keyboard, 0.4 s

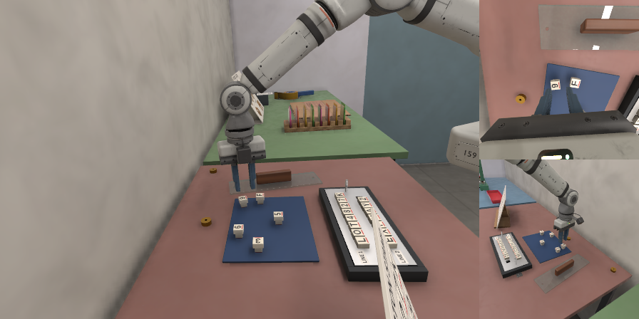R -16 327 648, 1 100 0, 98 -1 18, 28. Base. Camera 397, -3 37 93, 100 9 0

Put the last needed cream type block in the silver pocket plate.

> a6 f10 w1
